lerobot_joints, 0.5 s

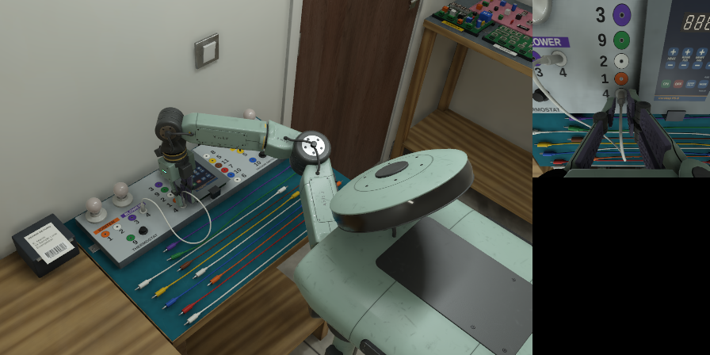R joints 43 109 -86 85 -66 101 44, 748 19 925, -13 0 -99, 1 -100 0, 18. Torso joints 584. Base. Camera -166 676 2112, 48 -52 -70, -70 -71 5
{"j1.pos": 42.8, "j2.pos": 109.0, "j3.pos": -85.6, "j4.pos": 85.2, "j5.pos": -66.3, "j6.pos": 100.9, "j7.pos": 44.5, "grip.pos": 15, "t1.pos": 583.7, "forward.pos": 0.0, "left.pos": 0.0, "turn_left.pos": 0.0}

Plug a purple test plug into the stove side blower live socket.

{"j1.pos": 42.7, "j2.pos": 112.2, "j3.pos": -83.1, "j4.pos": 82.9, "j5.pos": -63.5, "j6.pos": 104.4, "j7.pos": 44.1, "grip.pos": 15, "t1.pos": 583.6, "forward.pos": -0.1, "left.pos": 0.0, "turn_left.pos": 0.0}
